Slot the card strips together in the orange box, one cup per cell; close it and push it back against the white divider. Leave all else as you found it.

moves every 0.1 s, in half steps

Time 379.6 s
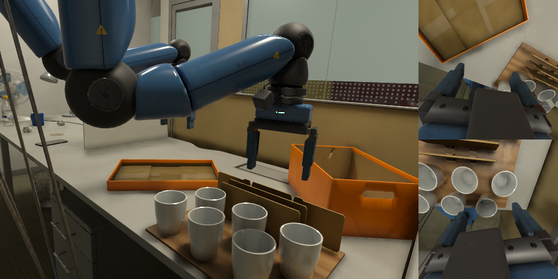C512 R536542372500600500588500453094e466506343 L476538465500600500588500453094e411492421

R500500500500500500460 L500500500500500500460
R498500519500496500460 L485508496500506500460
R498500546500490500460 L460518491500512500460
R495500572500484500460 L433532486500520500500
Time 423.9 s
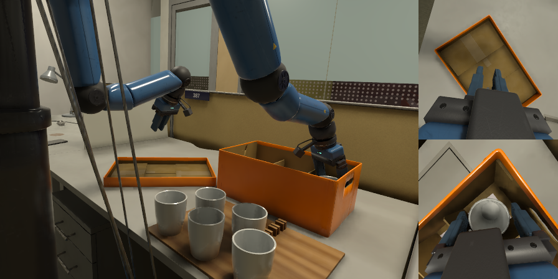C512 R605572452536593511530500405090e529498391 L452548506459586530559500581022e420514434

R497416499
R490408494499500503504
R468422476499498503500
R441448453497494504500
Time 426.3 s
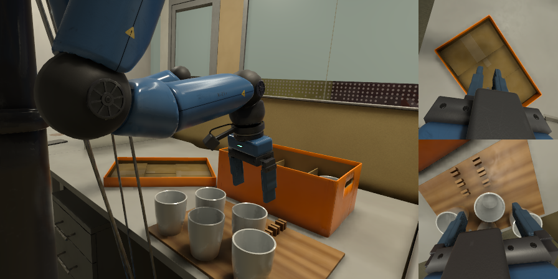C512 R529560392517598511554500416094e467506325 L452548506459587530559500581022e420514434

R499502498
R499520498
R500542500
R503554501
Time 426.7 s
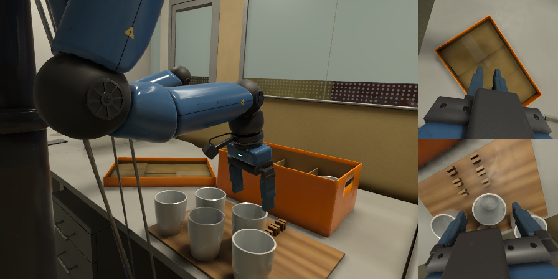C512 R529567392517598511554500416094e467506325 L452548506460587530559500581022e420514434

R503554501
R500548500
R498538501
R497520499
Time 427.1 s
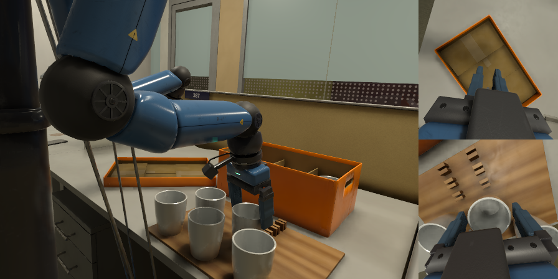C512 R530576392517598511554500416094e468506326 L452548506460587530559500581022e420514434

R499506498
R500500500
R500498500500500500460
R500498500500500500460
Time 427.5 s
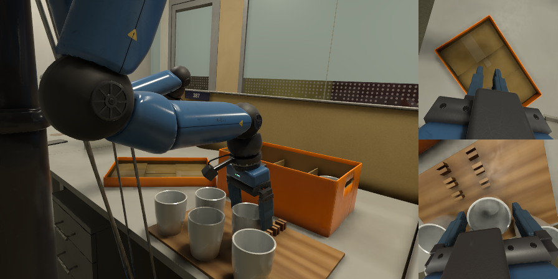C512 R530577392517598511554500416094e468506326 L452548506460587530559500581022e420514434

R500500500500500500460
hold
R500500500500500500460
R500500500500500500490
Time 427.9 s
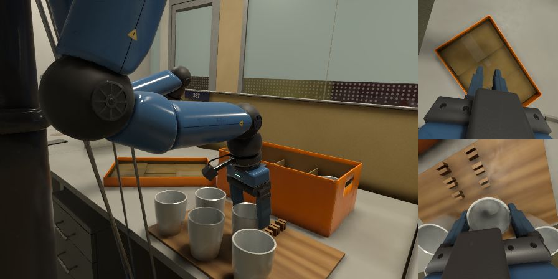C512 R530577392517598511554500416079e468506326 L452548506460586530559500581022e420514434

R500494500500500500490
R500470500500500500490
R500442500
R500416500
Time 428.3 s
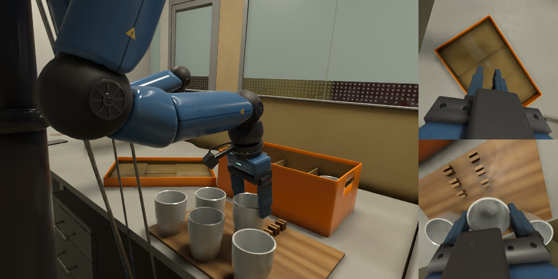C512 R530568392517598511554500416079e467506325 L452548506459586530559500581022e420514434

R500400500
R502394504500498500500
R508398512500496500500
R520410532500490500500
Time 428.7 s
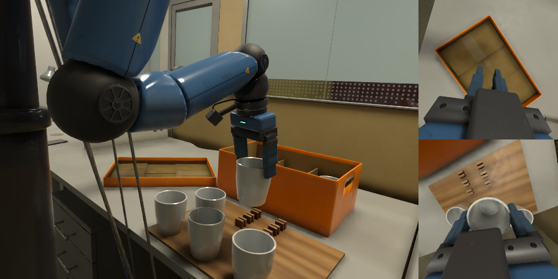C512 R531545394517598512556500417079e469507327 L452548506460586530559500581022e420514434

R533426555500480500500
R548452575500474500500
R553478585500470500500
R555492591500468500500
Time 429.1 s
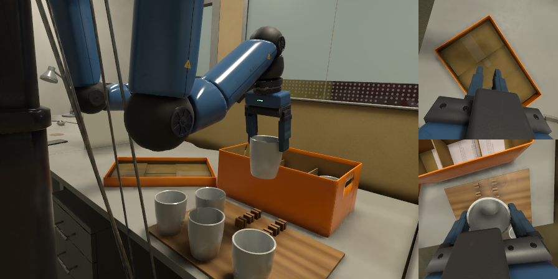C512 R541537411514598514572500430079e484514345 L452548506460586530559500581022e420514434

R555496591502466499500
R555496589502466499500
R554496587502468499500
R555498589502468499500
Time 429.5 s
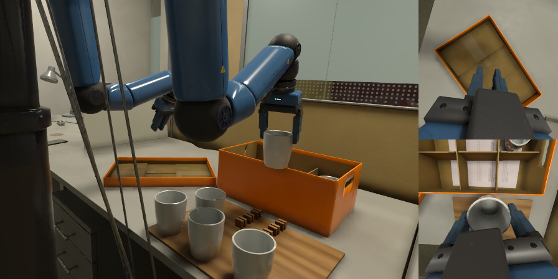C512 R553537431510598518587501451079e499514363 L452548506460586530559500581022e420514434

R555498589502468499500
R555498589499468498500
R553498590500468500500
R553498590502466499500
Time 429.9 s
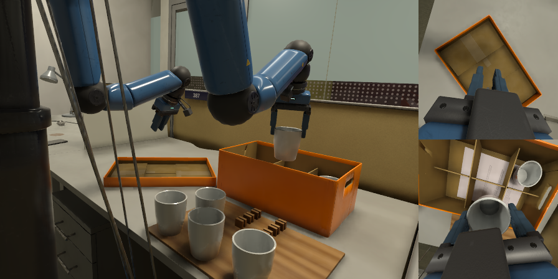C512 R564537451505598519597501474079e513509380 L452548506460586530559500581022e420514434

R554496587502466499500
R554496587502468499500
R552498584502470499500
R542498568502476499500
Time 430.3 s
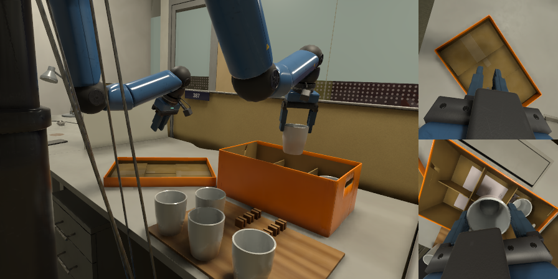C512 R576537470500598521600501498079e526498395 L452548506460586530559500581022e420514434

R530498548502482499500
R514498524501490497500
hold
hold
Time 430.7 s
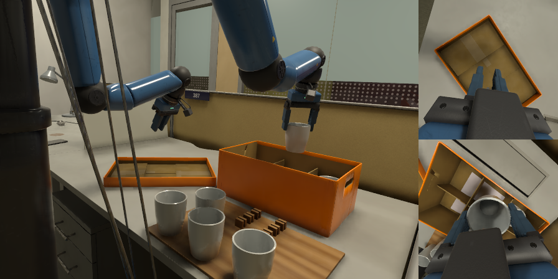C512 R578537475499598521600500505079e530492401 L452548506459586530559500581022e420514434

R499498498
R500504500
R502528499
R504556498
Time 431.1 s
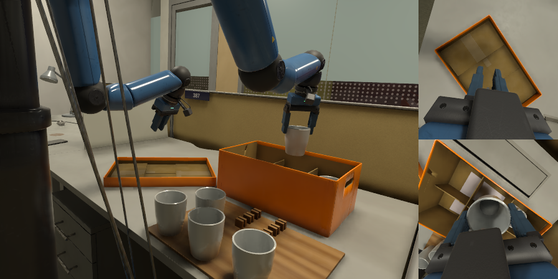C512 R579541475499598521600500504079e529493401 L452548506460587530559500581022e420514434

R504580498
R501594497
R499602498
R499600498
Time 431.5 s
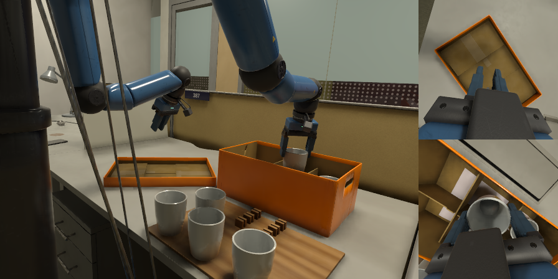C512 R579563475499598521600500504079e530492401 L452548506460586530559500581022e420514434

R500584500
R500568500
R500546500
R499528498500500500511
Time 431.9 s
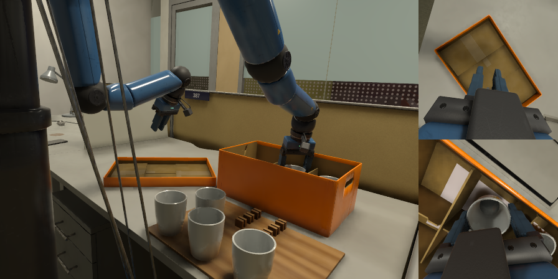C512 R579577475499598521600500504079e533487405 L452548506460586530559500581022e420514434

R499512498
hold
hold
hold
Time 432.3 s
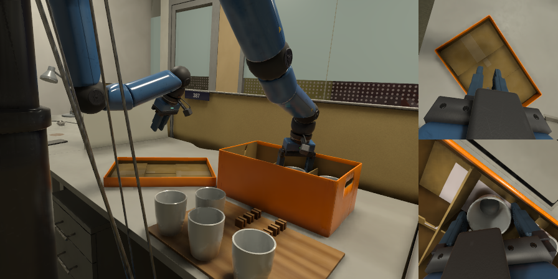C512 R579577474499598521600500504090e534486406 L452548506460587530559500581022e420514434

R498500501
hold
hold
hold
R500472500
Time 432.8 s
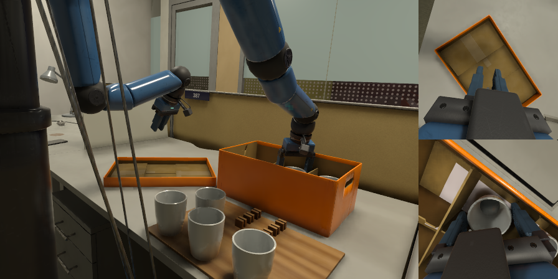C512 R579578475499598521600500504090e534486406 L452548506460587530559500581022e420514434

R500440500
R499418498
R494408492500502500504
R473422476503506501500
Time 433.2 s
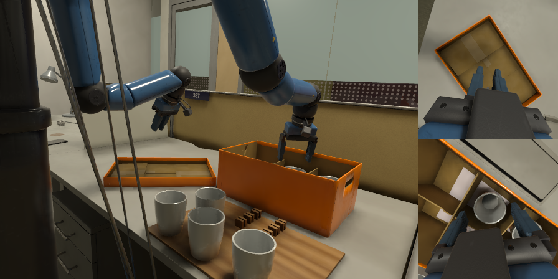C512 R579561474499598521600500504090e529493400 L452548506459586530559500581022e420514434

R449444460503510501500
R432468447504514498500
R424484439504516498500
R417494436504516500500
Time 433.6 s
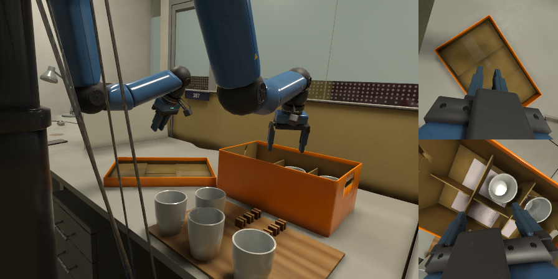C512 R565553463503597524600499494094e516506386 L452548506459587530559500581022e420514434

R417498436506516499500
R419504435506516499500
R420508437504516500500
R420510437504518500500
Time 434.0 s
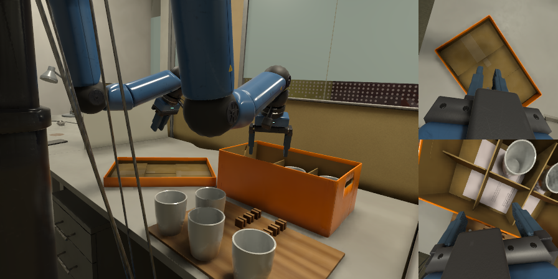C512 R548553449507596528598498482094e501513367 L452548506459587530559500581022e420514434

R420512437504516500500
R422514436504516500500
R423514438504516500500
R421514438506516499500
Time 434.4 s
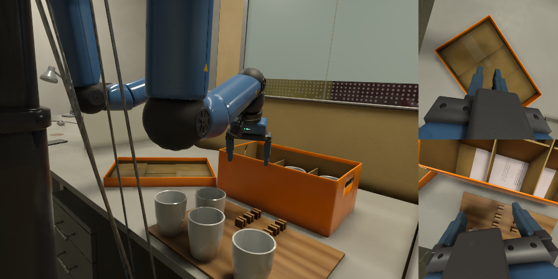C512 R530556434511595530595499469094e488514346 L452548506459587530559500581022e420514434

R421512438506516499500
R423512438504516500500
R426512440504514500500
R438510450504512500500
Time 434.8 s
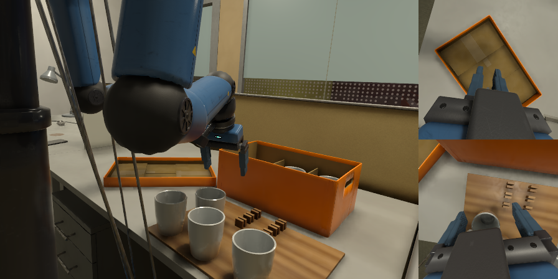C512 R513559420516593532591499458094e485509324 L452548506460587530559500581022e420514434

R456508464504510500500
R475506481
hold
hold
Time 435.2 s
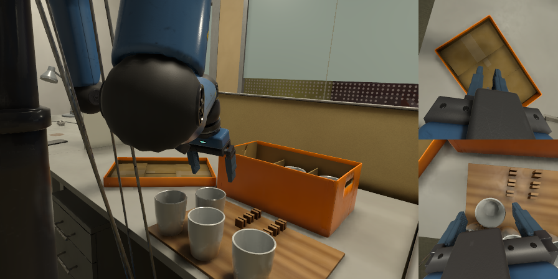C512 R507560415517593534589500454094e488506316 L452548506460586530559500581022e420514434

hold
R500520500
R499542498
R499554498
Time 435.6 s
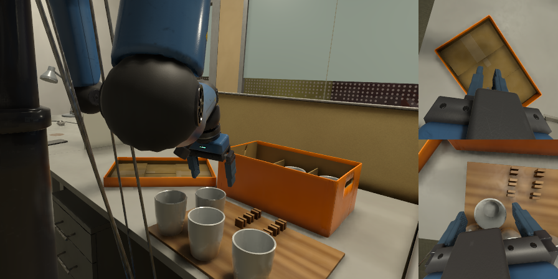C512 R507564415517593533589500454094e488506316 L452548506460587530559500581022e420514434

R500556500
R500548500
R500538500
R500522500
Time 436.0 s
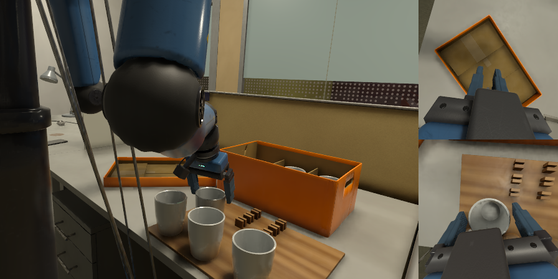C512 R507575415517593533589500454094e488507317 L452548506460587530559500581022e420514434

hold
hold
R500498500500500500460
R500498500500500500460
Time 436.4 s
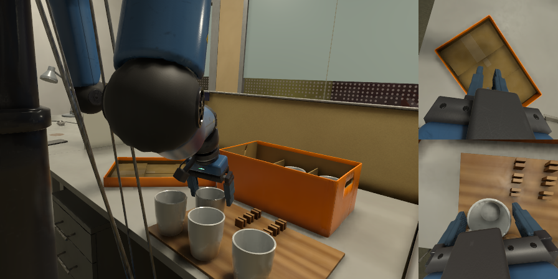C512 R507576415517593533589500454094e488507318 L452548506460586530559500581022e420514434

R498500501500500500460
R498500501500500500460
R500500500500500500460
R500500500500500500490
R500494500500500500490
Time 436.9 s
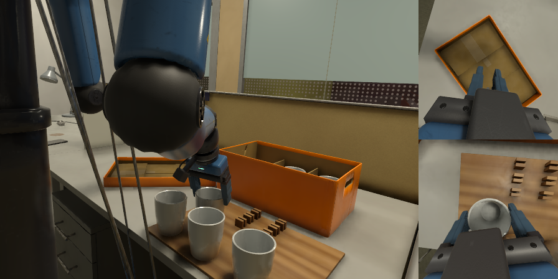C512 R507576415517593534589500454079e488507318 L452548506460586530559500581022e420514434

R500472500500500500490
R500442500
R500416500
R500400500
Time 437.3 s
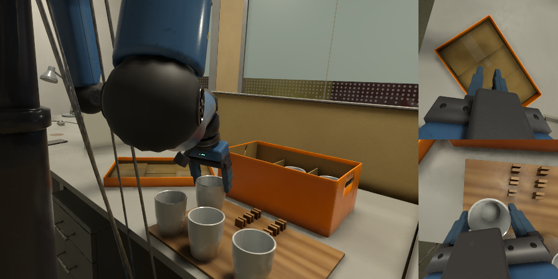C512 R507565415517593533589500454079e488506316 L452548506459586530559500581022e420514434

R501394502
R507396510
R519408531500498500500
R533424553500494500500
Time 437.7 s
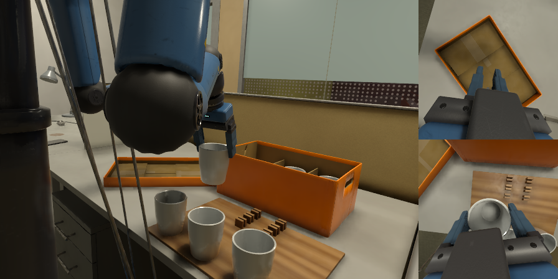C512 R509543418517593534589501454079e487509322 L452548506460586530559500581022e420514434

R545452574500492500500
R551476586500492500500
R555492589499494498500
R556498588499492498500
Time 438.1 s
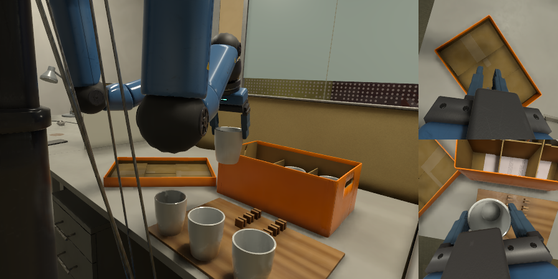C512 R519536436515593534592500460079e490514346 L452548506460587530559500581022e420514434

R556498588502492499500
R554496587502492499500
R554498587502492499500
R555498589500492500500
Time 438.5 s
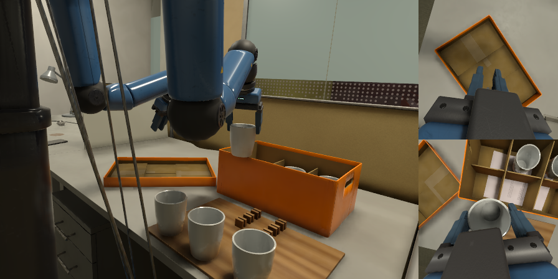C512 R532536456513593535594500466079e497513367 L452548506460586530559500581022e420514434

R555498589500492500500
R555498589502492499500
R554498587502492499500
R554498587502492499500
